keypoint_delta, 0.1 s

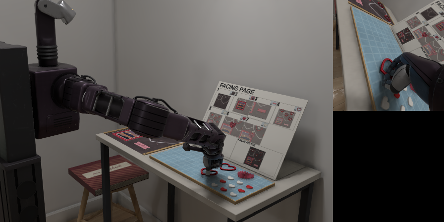R 150 542 1115, 0 100 -1, 21 1 98, 0, tips 15 30 90, 16 45 91, 6 37 55, -8 34 49, -18 34 45. Base. Camera 564, 0 27 96, 100 -1 0

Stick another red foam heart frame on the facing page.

R500490500t500504499i500496498m500501500r500501499l500500500 B500500500
